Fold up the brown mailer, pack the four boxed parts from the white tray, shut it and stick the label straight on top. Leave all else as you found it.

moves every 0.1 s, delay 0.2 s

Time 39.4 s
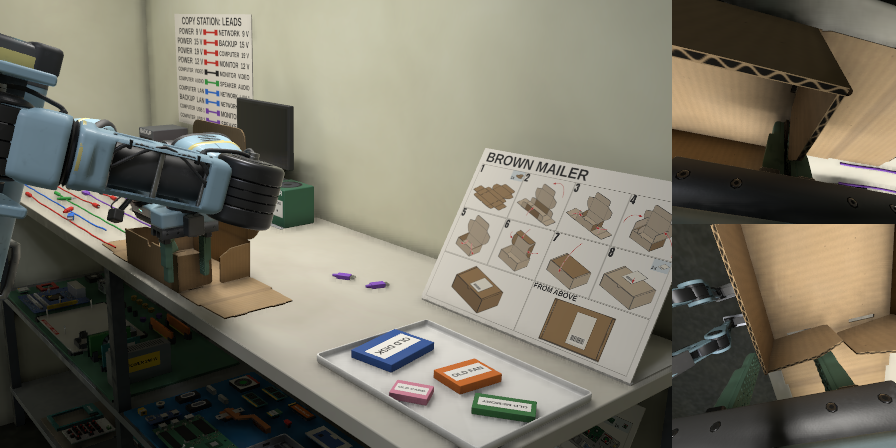C516 R432618582500600500578500562053e467562515 L414625640529593523438500578003e328559655

R483499513501500500470
R487500506
R491500501
R495501500500500501495
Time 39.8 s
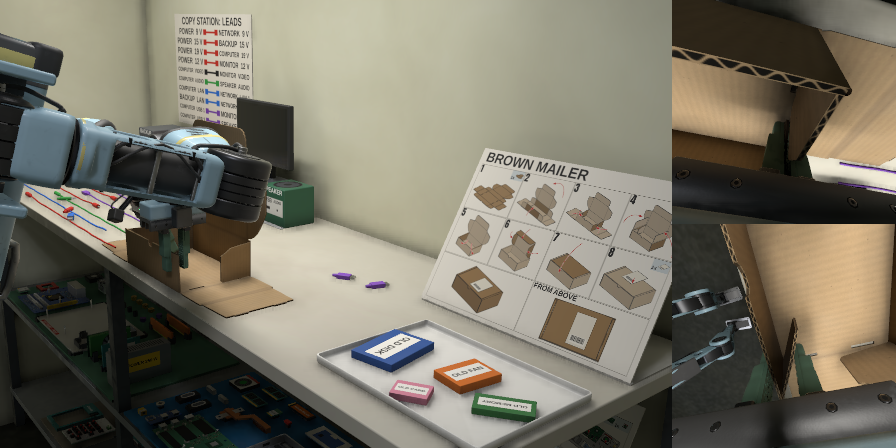C516 R424616588501600500578499563010e463561521 L413625640529593523438500578003e327559655

R497501500500500501495
R498500501500500501495
hold
hold
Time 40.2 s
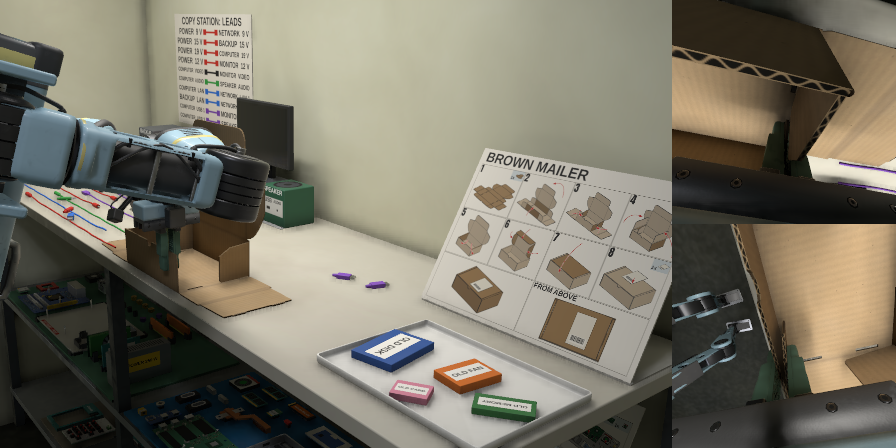C516 R423617588501600501578499562009e463562521 L413625640529593523438500578003e327559655

hold
R502499505500499501515 L499512498500500500490
R506498508500499501537
R509497510
R509496508499500501522
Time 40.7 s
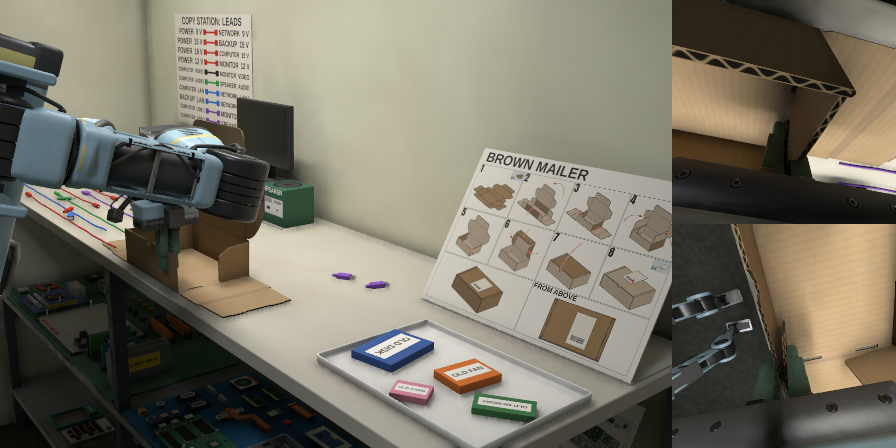C516 R424616589501600501578499563026e463561522 L413625640529593523438500578003e327559655

R508487505
R507477502
R507473500
R511475497501498499493 L498511499
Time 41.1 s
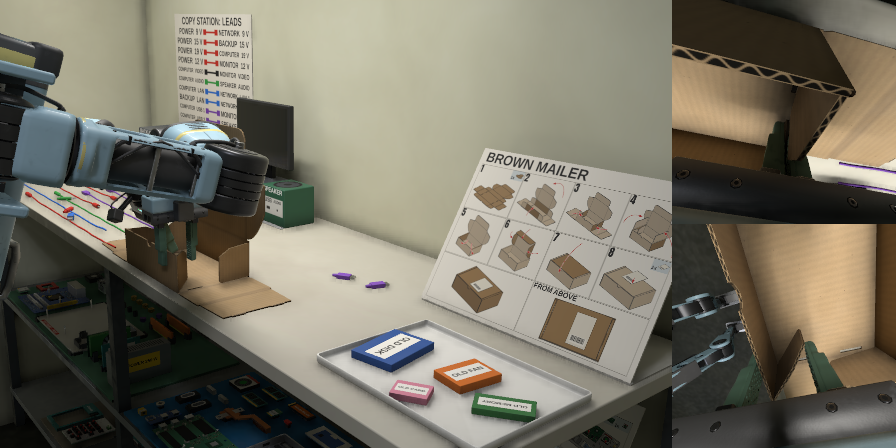C516 R427612591500600500578500563049e464558523 L413625640530593523438501578002e327559655

R521486490505487495500 L498509499
R531496482509476491489 L498506500
R536503478511470488500 L499503500
R537504477512469488492 L499501501
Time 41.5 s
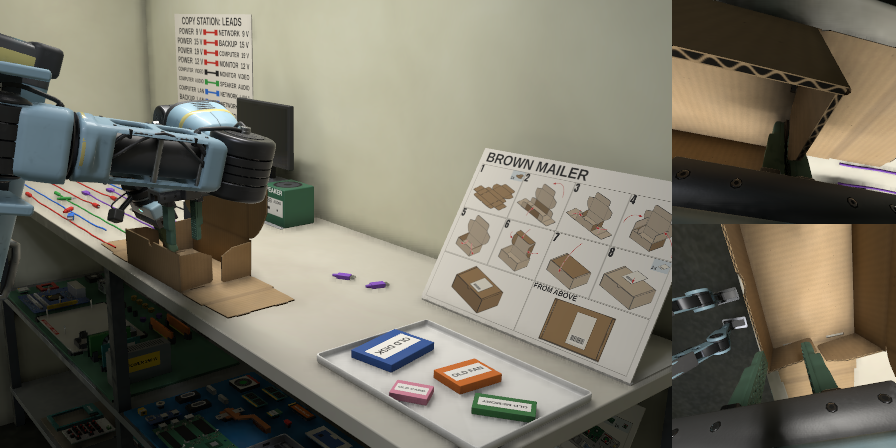C516 R434604588505600505569493572035e470553515 L414625640529593523437500578002e327559655

R536505477511470488500e522493446 L499500501
R536505476511470488491
R535504477511470488500 L500500500
R535505476511470488493
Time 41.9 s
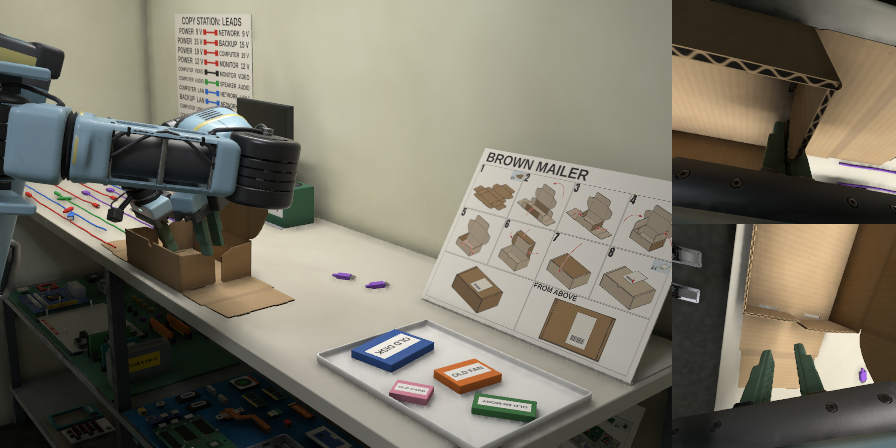C516 R449605578516595527527469591019e479550492 L413625640529593523438500579002e327558655

R535505476511469488500
R534505476511469488492
R533504476512469488500
R530504478511471489500e492487449
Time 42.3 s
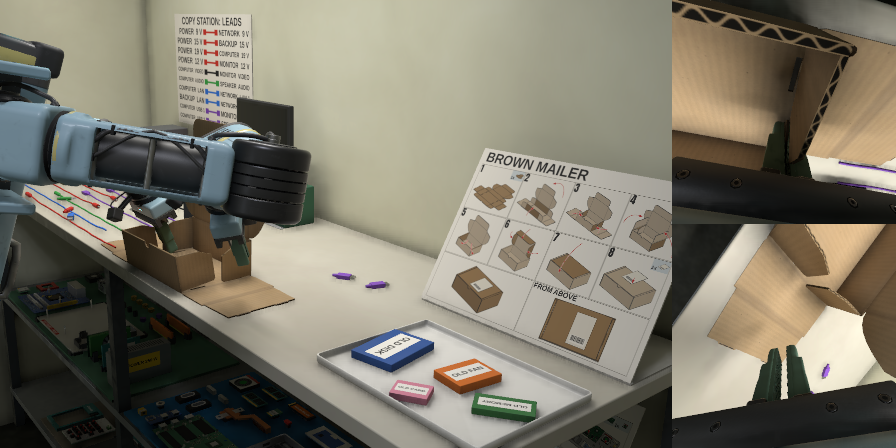C516 R464607567515586550478454586002e480550464 L413625640529593523438500578002e327558655

R519502486507482493500e495487472
R507500496
hold
hold
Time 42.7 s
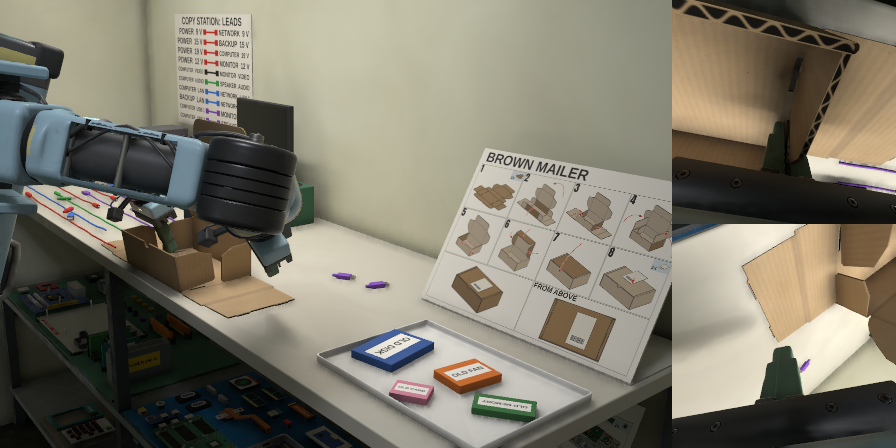C516 R474607559507577564446449567000e477546450 L413625640529593523438500578002e327559655

R500501500
hold
hold
R500500499
hold
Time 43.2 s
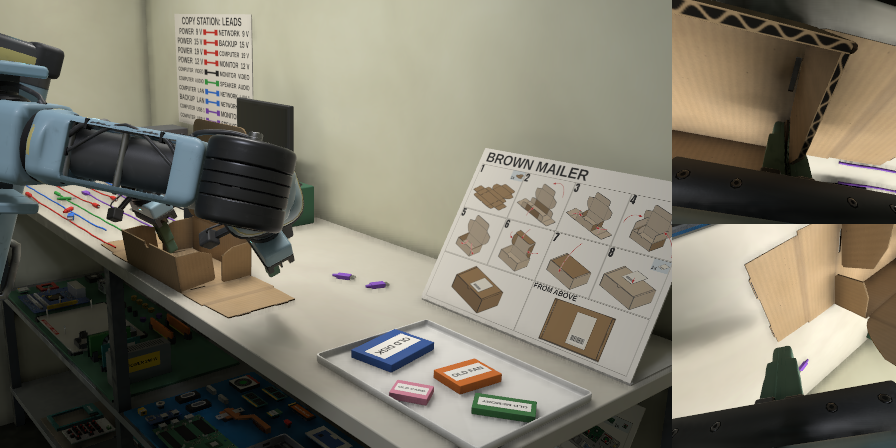C516 R474608559507577564446449567000e477546450 L413625640529593523438500578002e327559655

hold
hold
R500513502 L500500500498500498500
R501524503500499499500 L500500500496500497500
R502529503 L500500500495500496500
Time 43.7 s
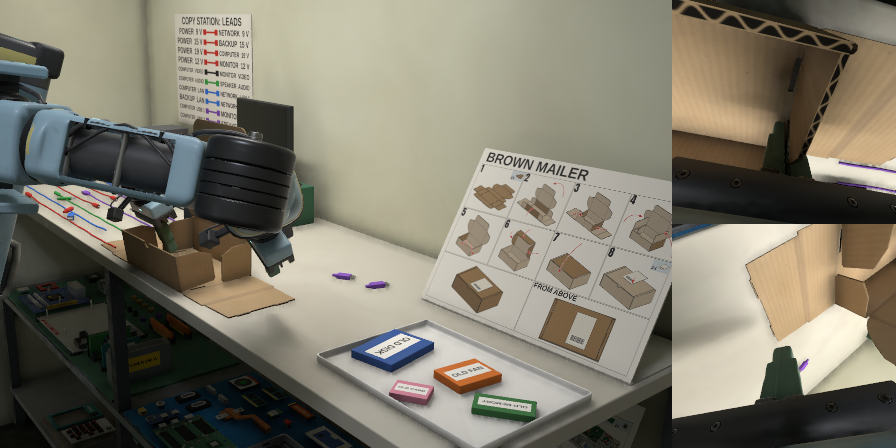C516 R474609559507577564446449567000e477547450 L413625640530593522438502578002e326559655

R502526504500499500500 L500500500495500495500
R496517507
R491505511
R490494512 L500500500
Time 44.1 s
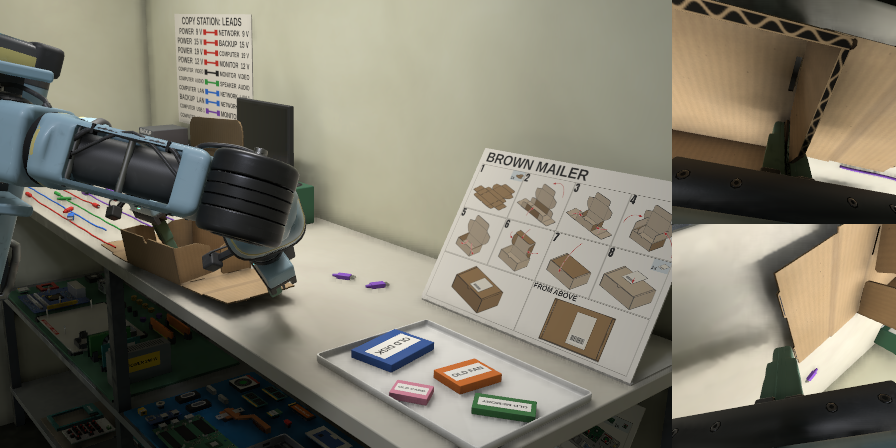C516 R474620562506577564445450566000e477552454 L413625640534593516438509578002e323559655

R491487510
R488481513 L501500499502501501500
R484479517 L502501497503502502500
R481479522e504494522 L504501495503502502500
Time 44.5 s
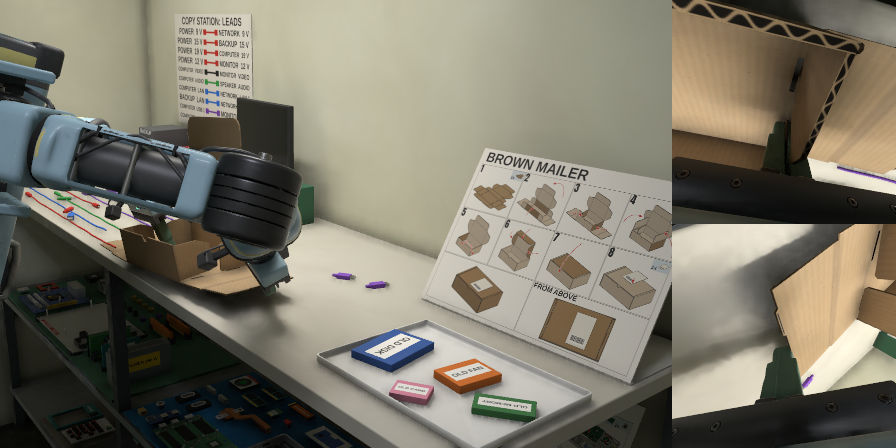C516 R471616565507577563445450567000e478551458 L413625641533593518437508577002e323559655

R479481525500500500515e504494527 L502501497504501502500
R478483525
R479485524500500500535 L501501499501501500500
R479488523 L501501498500502500500
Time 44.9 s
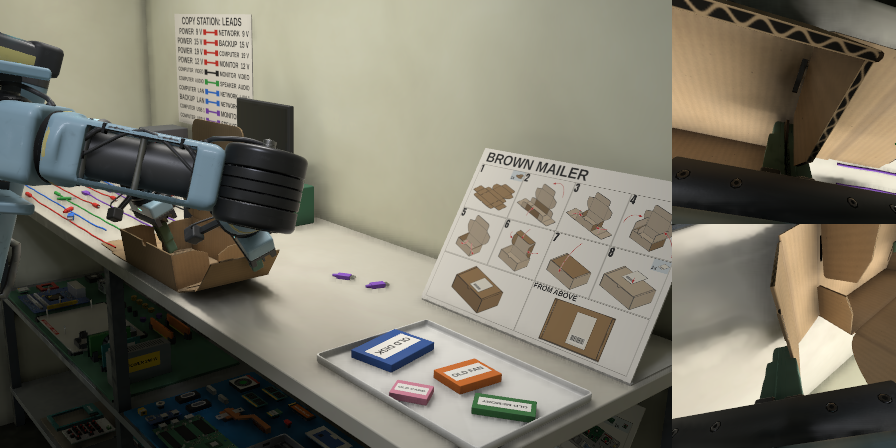C516 R463607574507577563445450567007e480549468 L413625640529593523437500578002e327559655

R482491521501499500525
R482496521
R481499522500500501514
R479502524
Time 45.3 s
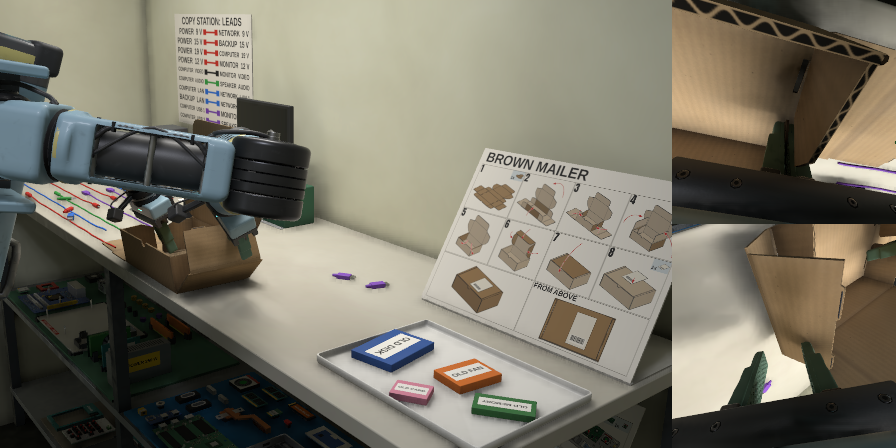C516 R454603585506577564444450566054e480550479 L413625640529593523438500578002e327559655

R479504525500500500511
R478507524e493505533
R480509522499500499500
R487512515496500496500
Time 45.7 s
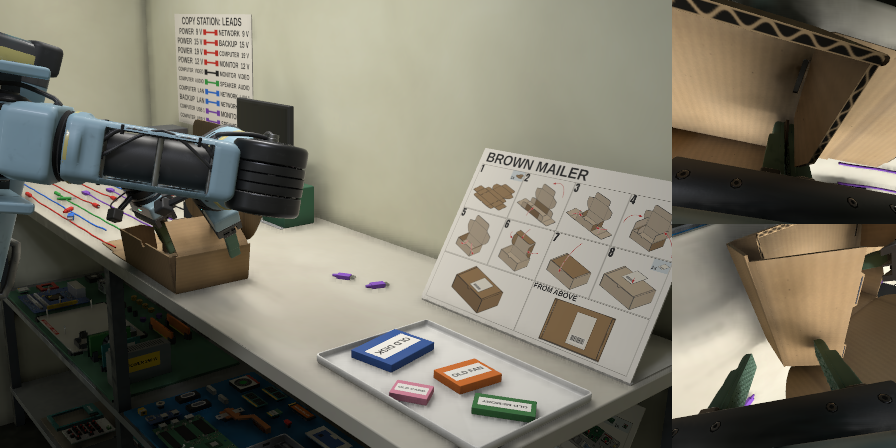C516 R446604594506577564445449566074e478553492 L413625640529593523438500579002e327559655

R494517507492500492490
R499520501488500490500
R501521498486500489477
R503523496486500488500
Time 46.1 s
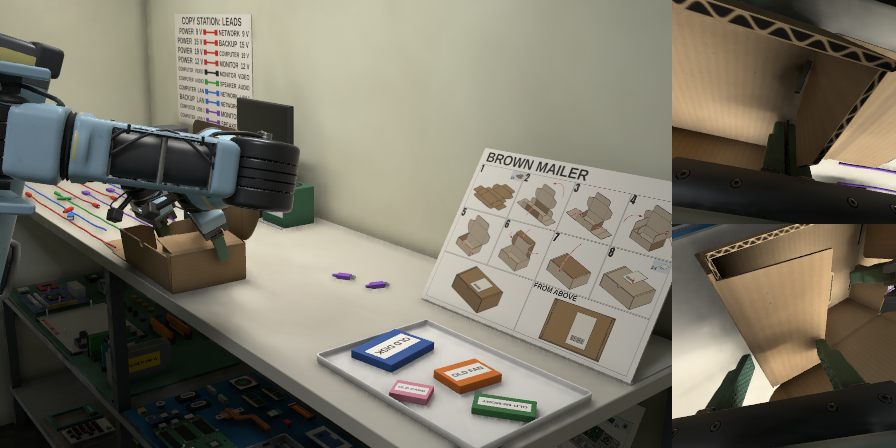C516 R442610599514583555441463571064e475553504 L413625640529593523438500578002e327559655

R503523496486499488482
R505521494485500488500
R504518495487500490490
R506511494492500493490
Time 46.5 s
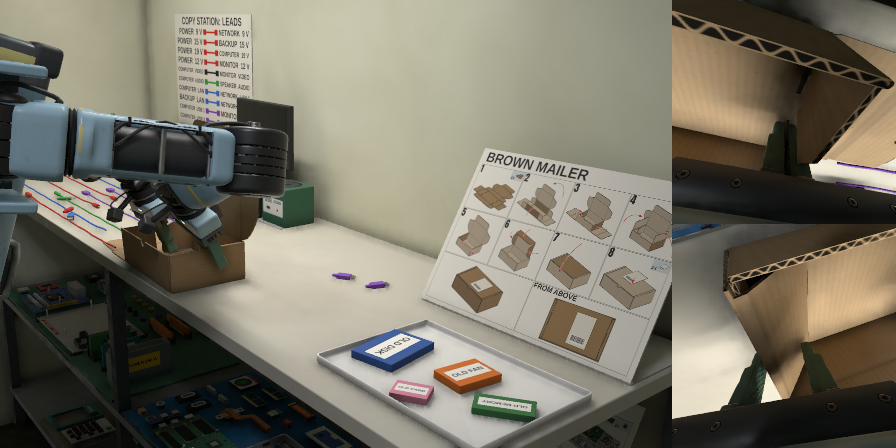C516 R444617597528588538436487576034e470551515 L413625640529593523438500578002e327559655

R505506494497499498490
R506504493498500500490
R506502494498500500490
R505500496498500499490
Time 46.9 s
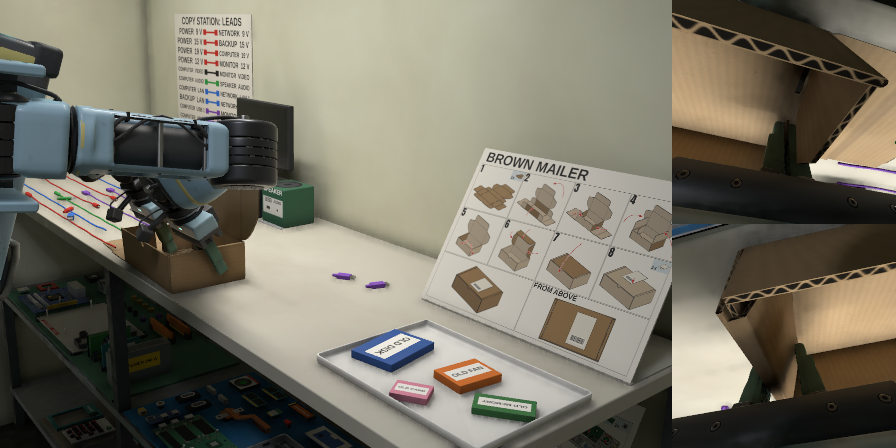C516 R445619596534589531436498577025e469550517 L413625640529593523438500579002e327559655

R503499497498499498490
R502498498498499498490
R501497499499499499491
R501498499499499499492
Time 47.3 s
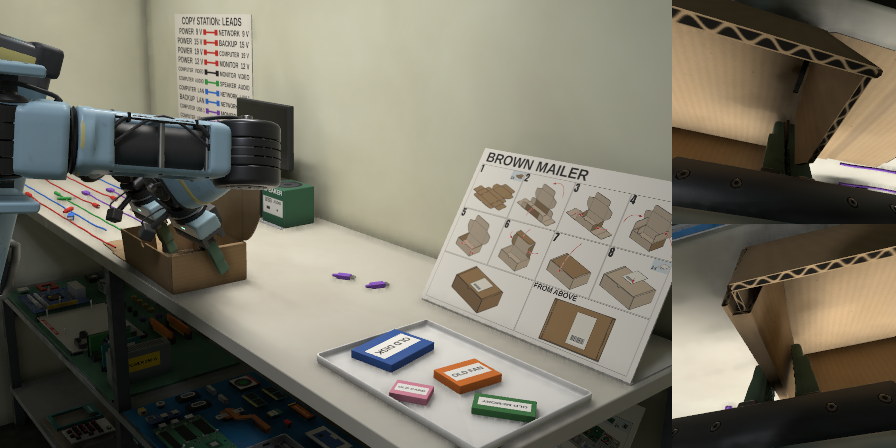C516 R446619594534589530437499577017e470550517 L413625639530593522439501579002e327559655

R500499500499499499493
R500500500500499499494
R500499500500499499495
R499499500500498500495
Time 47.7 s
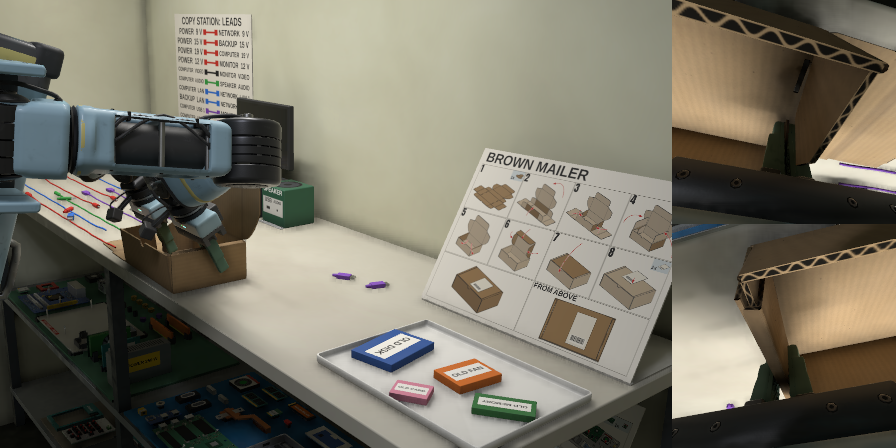C516 R446618594535589529437499578011e470549517 L413625640529593522438501579002e327559655

R499499501500498500508
R500501500
R500503500501498500500
R501506500
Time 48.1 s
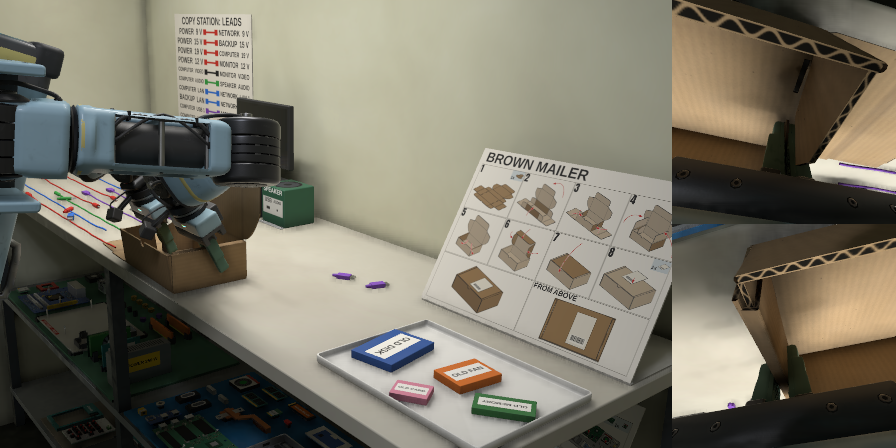C516 R446618594535589528437500578010e470549517 L413625640529593522438501579002e327559655

R500510500
R500515500
R500518500
R500517500
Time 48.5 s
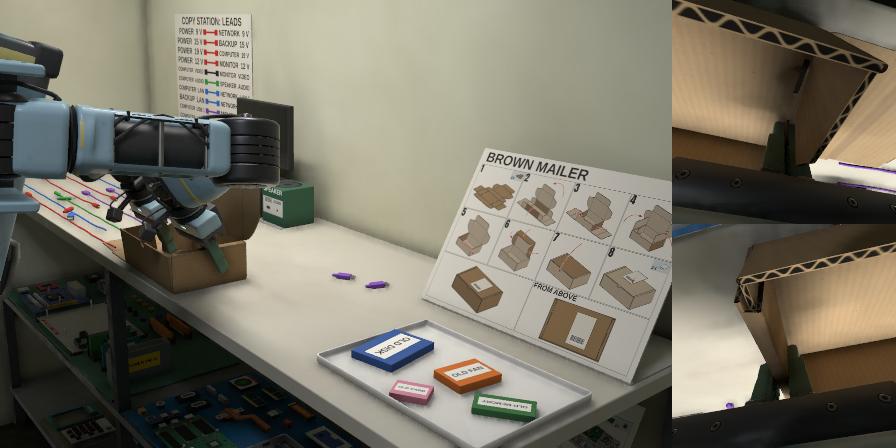C516 R447619594536589529437500577011e469550517 L413625640529593523438500579002e327559655

R500515500
R500512500
R500512500
hold
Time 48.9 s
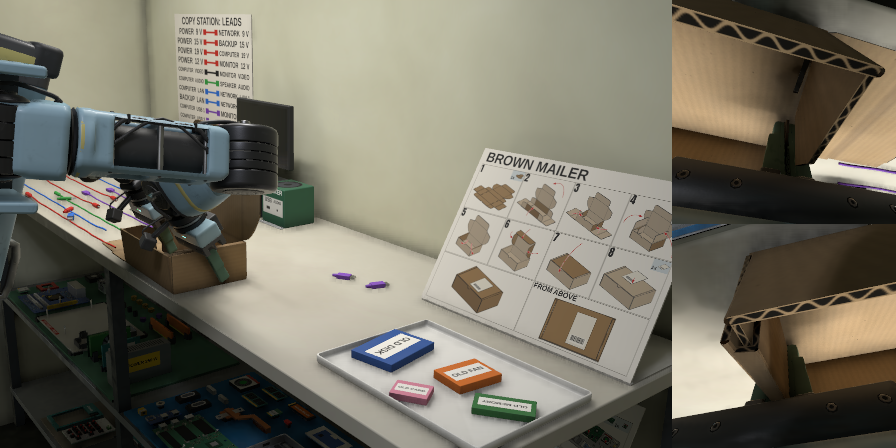C516 R446623594536589529437501577011e469552517 L413625640529593523438500579002e327559655

R501511500
hold
hold
hold
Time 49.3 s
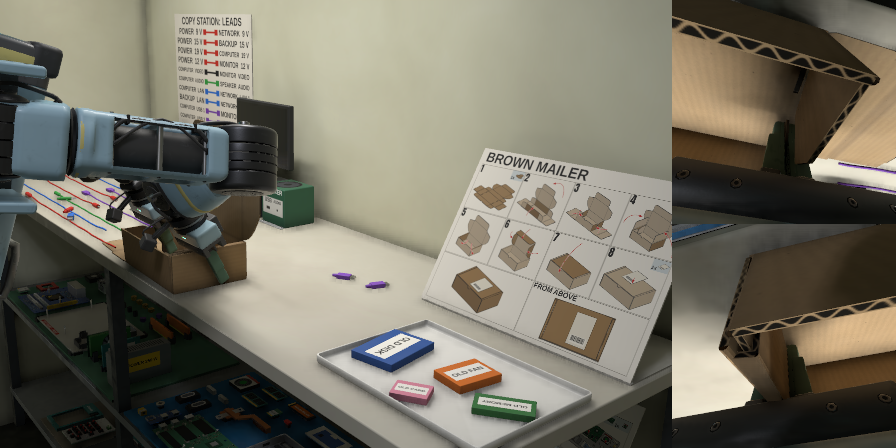C516 R446624594535589528437500577011e469552517 L413625640529593523438500579002e327559655

L501501501500500500524
hold
hold
hold
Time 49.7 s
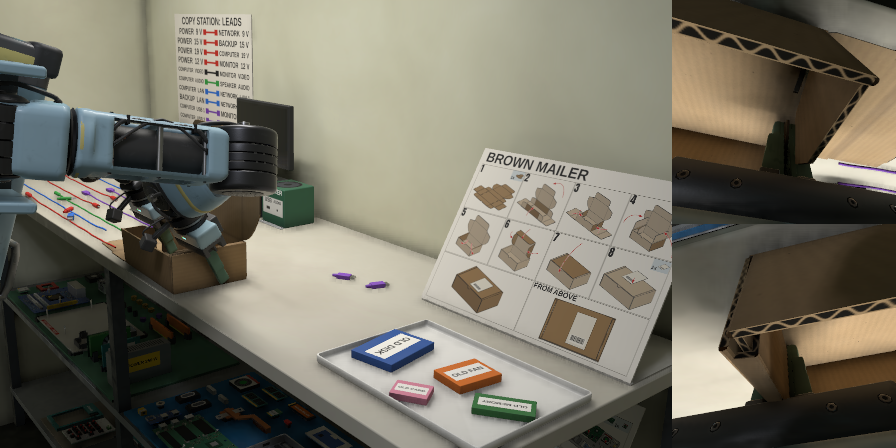C516 R446624594535589528437500577011e469552517 L413625640529593523438500579025e327559655

L500491499
L498473496
R501507500 L496458495500500500504e496479505
R501503500 L494455495
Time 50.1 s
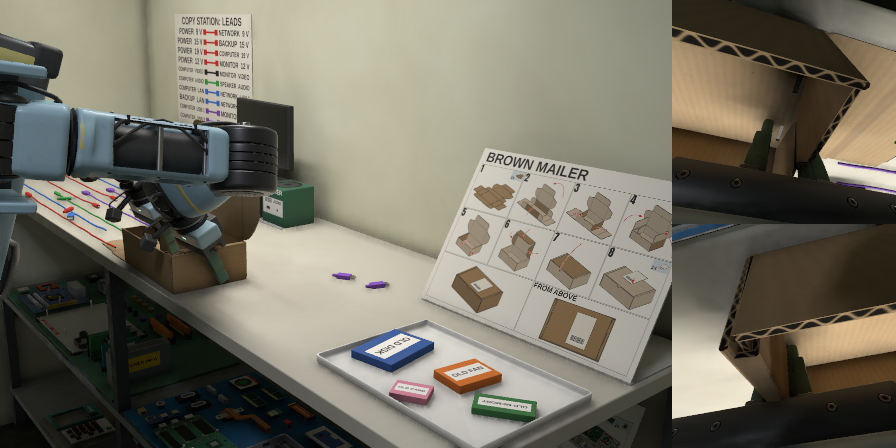C516 R446624594535589528436500577010e469552517 L413622639529593523438500579026e326557655

R501500500 L495465497
L498483498
hold
hold
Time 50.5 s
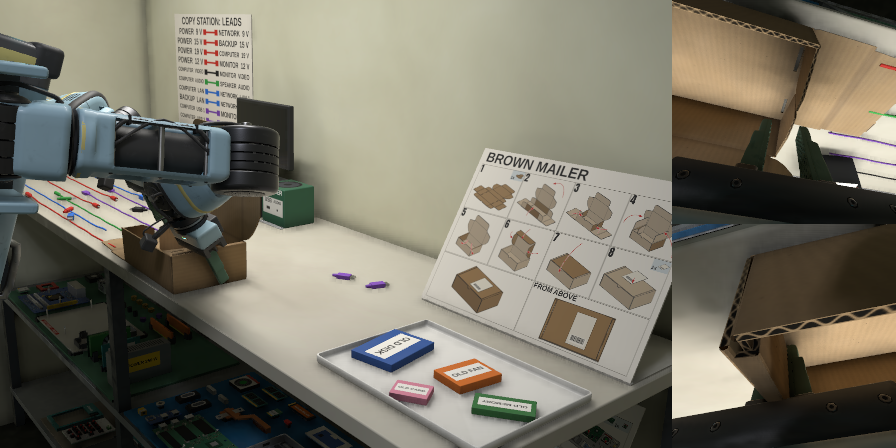C516 R446624594535589529436500577010e469552517 L410606638530593523438500579030e324550657

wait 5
L500501500
hold
L500501500
hold
hold
R500501501501500500490
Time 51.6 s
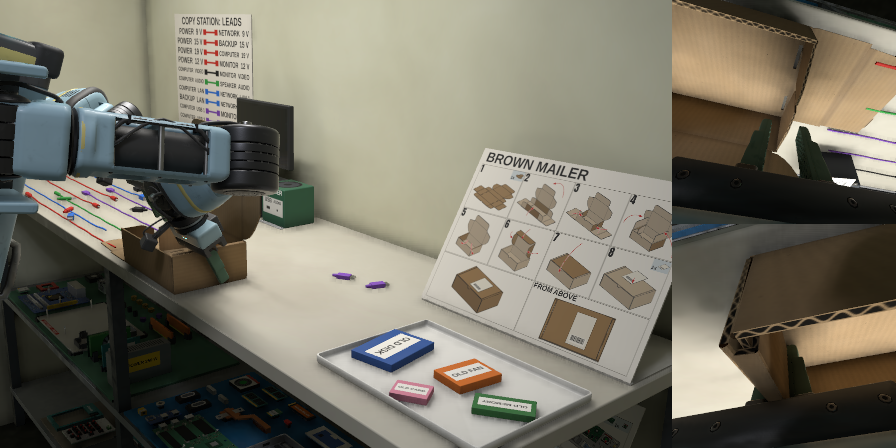C516 R446624594534589529436500577010e469552517 L410606637529593523438500579030e325550657

hold
hold
hold
R506501495 L499500502498500498494
R515501487 L498500506494500494500
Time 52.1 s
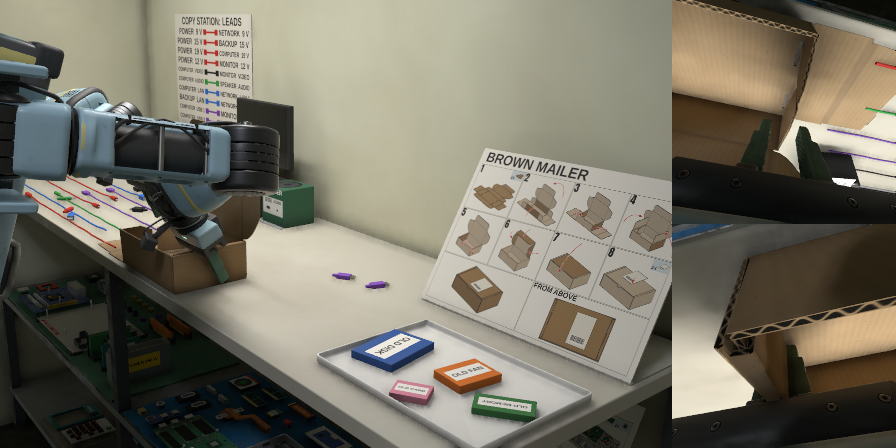C516 R446624594534589529436500577009e469552517 L410606637529593523438500579030e325550657

R522501480 L497500508492499490493
R524501478 L497500509491499489500
R524501478501499499500 L497499509490500489494
R525501478 L497499510491500489500
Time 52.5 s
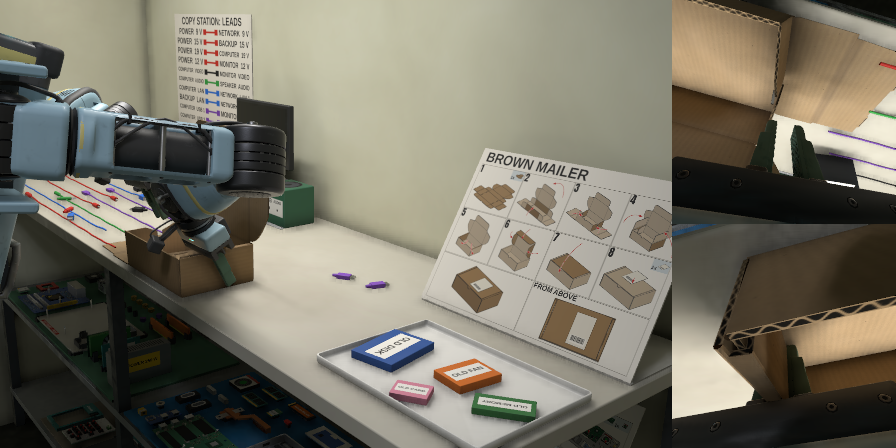C516 R453624588534590529436499577009e474551508 L410606640538591515438513577018e314551657

R525501478 L497499509491499489496
R525501478 L497499509491499490500
R525501478 L497499509491499489494
R525501478 L497499509490500489500
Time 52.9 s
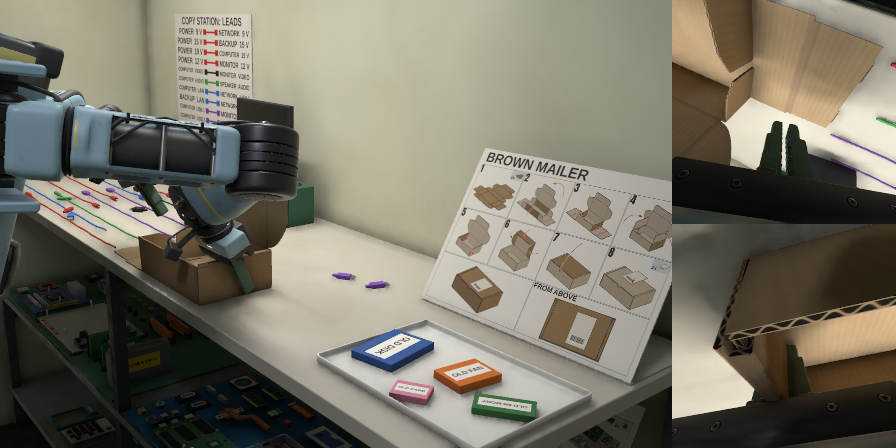C516 R462624578534589529435499576009e478549496 L408605644552585503441534573006e303550655

R519501482 L497499507492500492500
R509501491 L499499504497499496500
R503501498
L500500500500500500500
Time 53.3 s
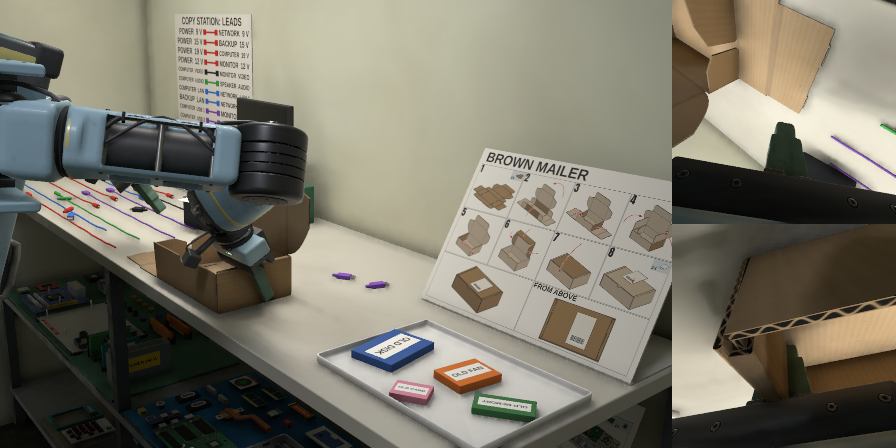C516 R470624570534589529435499576009e480548487 L407604647563577493446550568000e297550654

hold
hold
R502501500503500501500 L499516499
R502501500505500502500 L498531498500499500500
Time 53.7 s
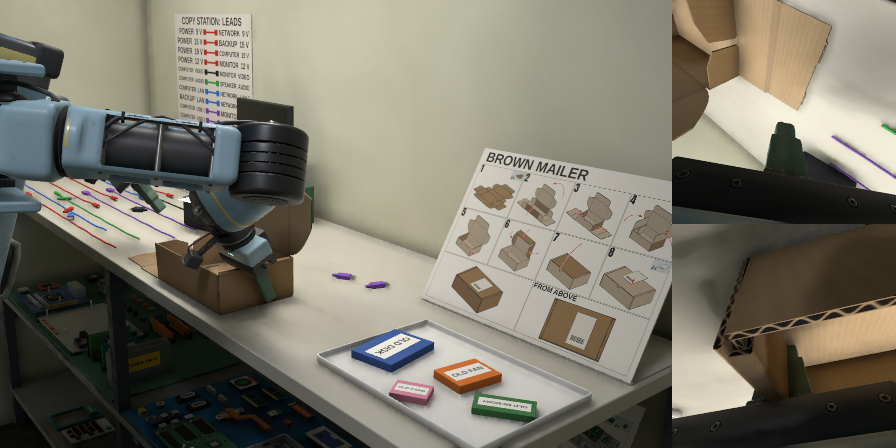C516 R470624570534590529435499576009e480548487 L407604647563577493446550568000e297550654

R502500500506500503500 L497537497e503509499
R502500500506499503500 L498534496500499500500e504509499
L504521492e507509500
L509507488e509507501
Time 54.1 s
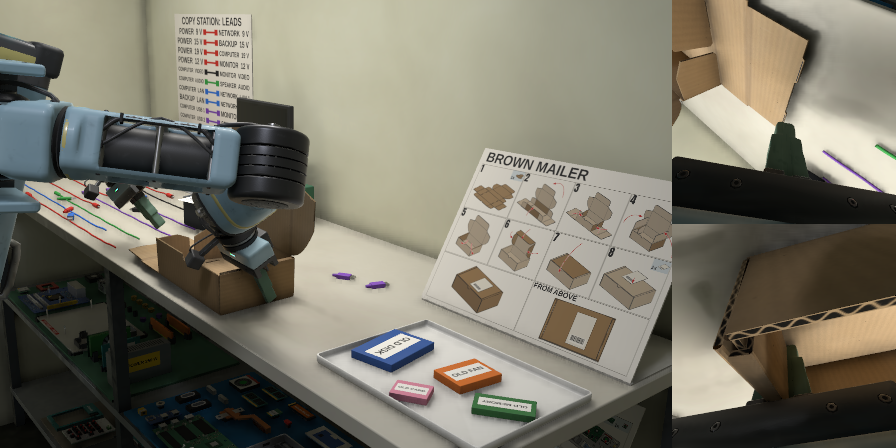C516 R471623570529589535436491576009e480548482 L406618646563577494445550567000e298554653

R500501500501500500500 L510494488e508502502
L509487489
R499501501499500498500 L511482487
R498501503498500496500 L515479482
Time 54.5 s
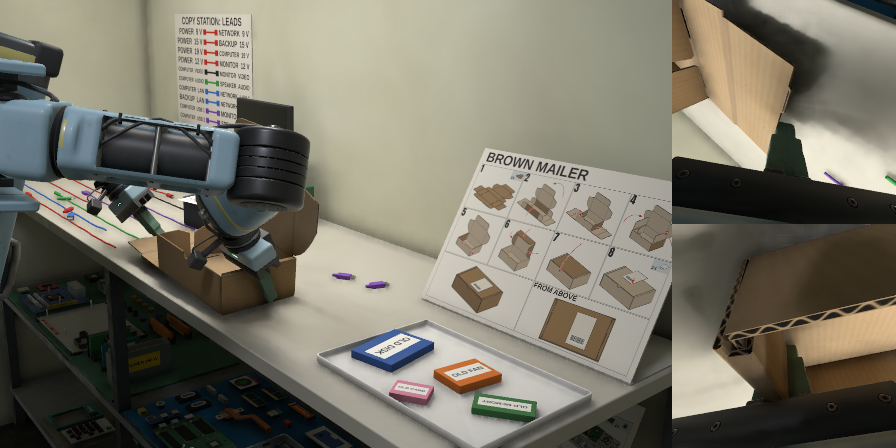C516 R471624569529589535436491576009e481548482 L409618642563578495445549567000e301555654

R497502504498499496500 L519480477
R497502504498499497500 L522481475500500499515
R498502503499500497500 L523482474
L521484476500500500535
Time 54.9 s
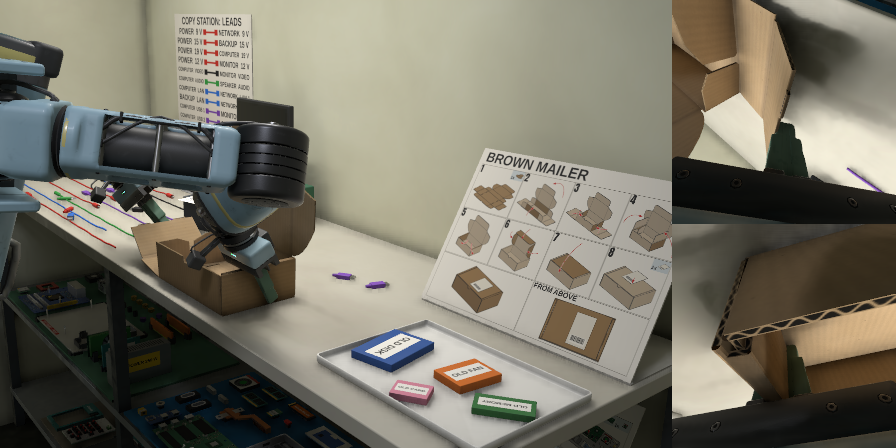C516 R471624569533590530435499576009e480548486 L415610635563577494445550567000e308556655

L520489477
L518491480500501500526e524502502
L517495481e523502501
L517499481499500500514e523505499
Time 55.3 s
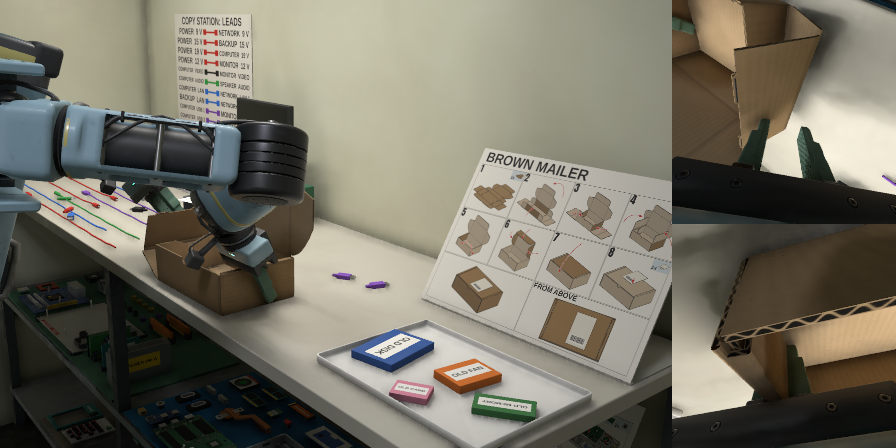C516 R471624570534590529435500576009e480548487 L424604624563577495445550567049e318558655

L519502479
L521505476500500500511
R500502501 L522507475
L520508477501500500500
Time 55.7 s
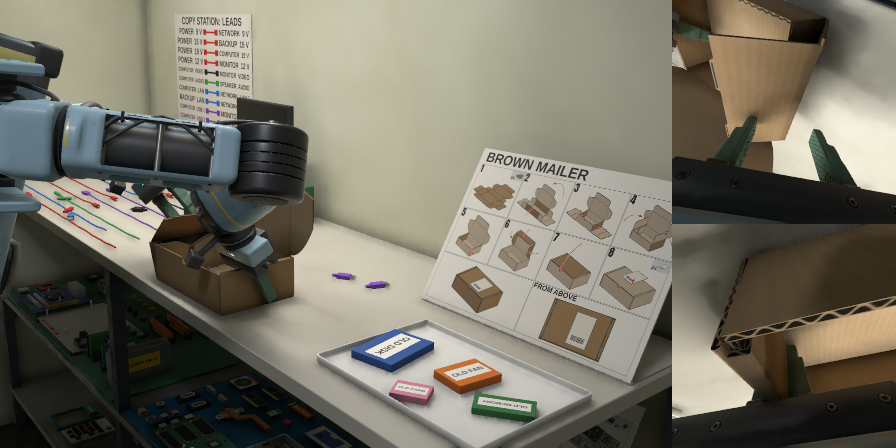C516 R471624570534590529435500576009e480548487 L432604614563577494445550567074e329561654

L512513485505500504500
L505518494509500508490
L501520500512500510500e524498495
L498521503513500512473
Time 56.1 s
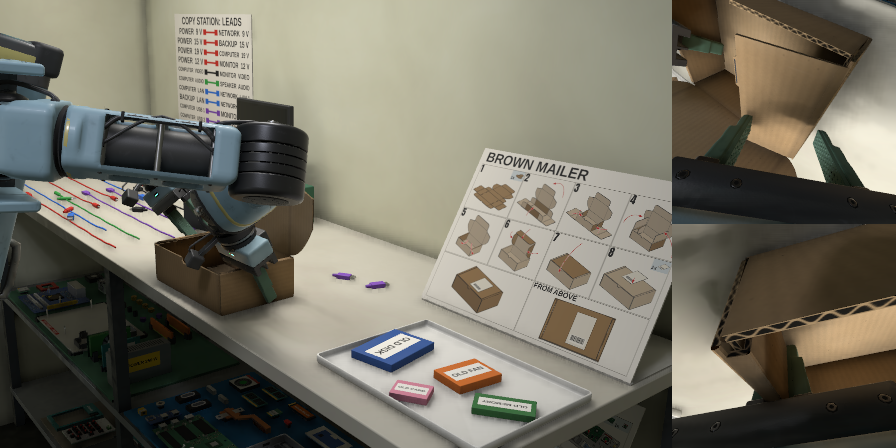C516 R471624570534590529435500576009e480548487 L437609608559581500442542570073e341565650

L496522504514500513500
L497522503513501512482
L496522505513500512500
L496519504512500512482
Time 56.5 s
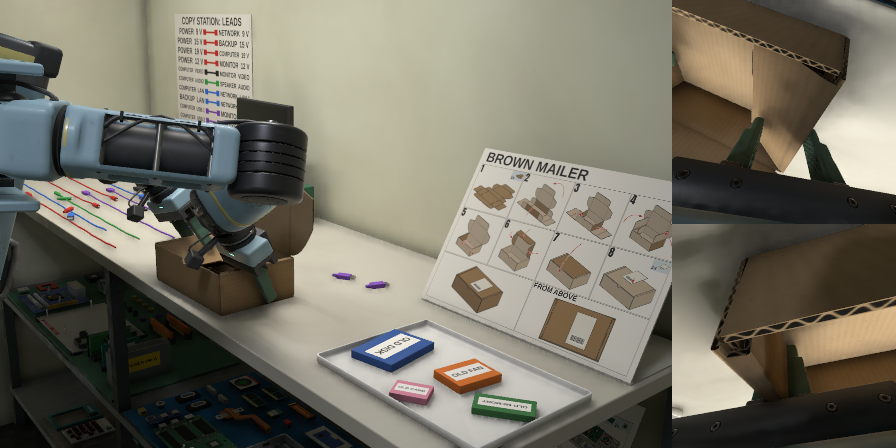C516 R471624570534590528435500576009e480548487 L436616610546587516438519576041e351564647

L495510506508500508500
L495506506503500503490
L494504507501500502490
L495502507501500502490
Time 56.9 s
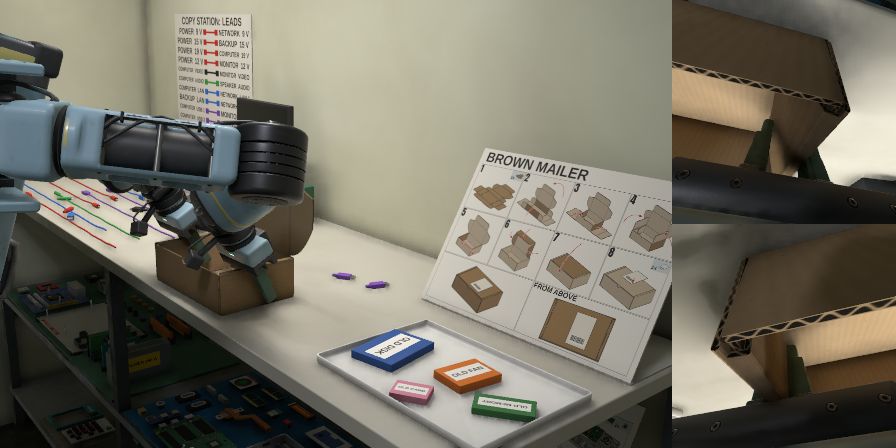C516 R471624570534590529435500576009e480548487 L435620611536589528437502577025e356564645

L496501506502500503490
L497499505502500503490
L498498504502500502490
L499498503502500502491
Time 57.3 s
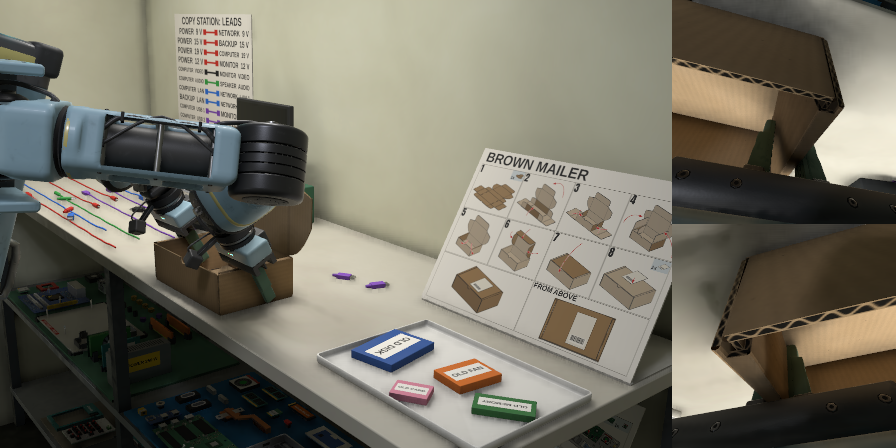C516 R470624570533590529435500576009e480548487 L433620612536589527437502577019e354563646

L499499502502500501492
L499499501501500501493
L500500500501500501495e502496500
L501500500500501501495e502495501
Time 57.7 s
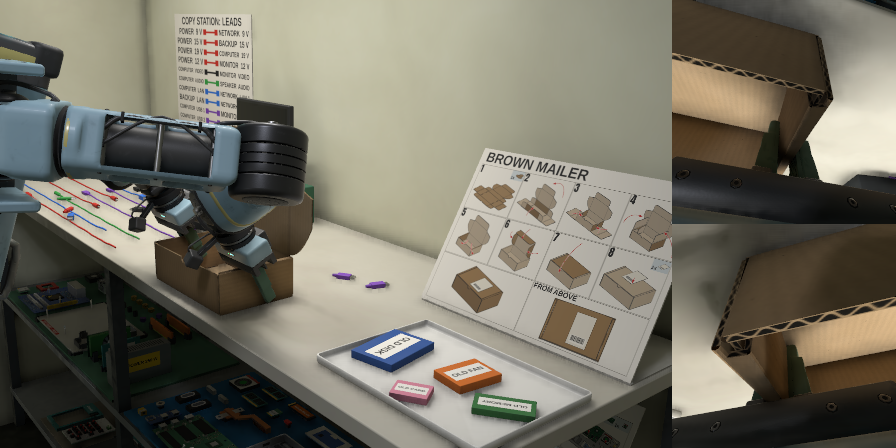C516 R470624570533590529435500576009e480548487 L433619613535589529436500577009e354563646

hold
L500500499500500500500
hold
hold
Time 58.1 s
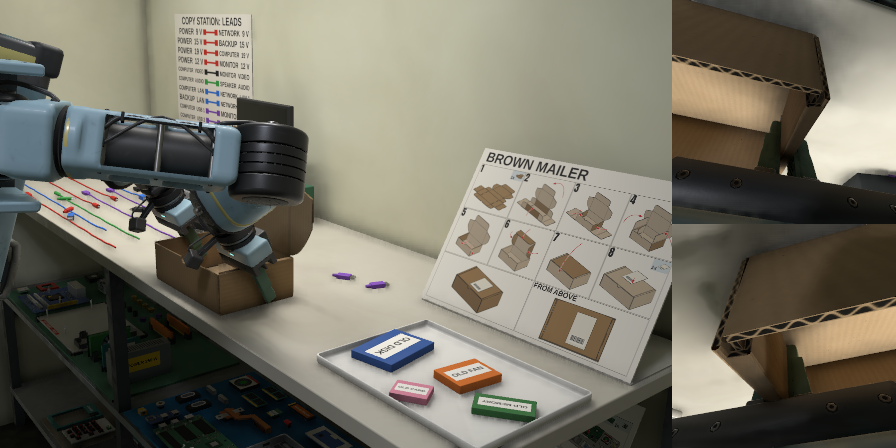C516 R471624570534590529435500576009e480548487 L433619613535589529437500577009e355562646

L500501500500500500507
L500502500
L500507500
L500511500
